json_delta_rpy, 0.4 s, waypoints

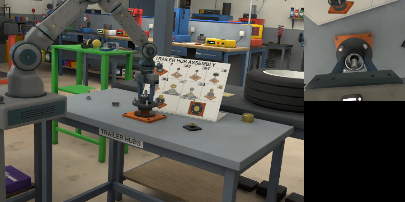R 505 -289 915, 1 0 -100, -2 -100 0, 56. Base. Camera -862 -1286 1290, 80 56 -22, 59 -81 6

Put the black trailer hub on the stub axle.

{"arm": {"position": {"x": -0.8, "y": 0.4, "z": -0.1}, "grip": 0.65}}
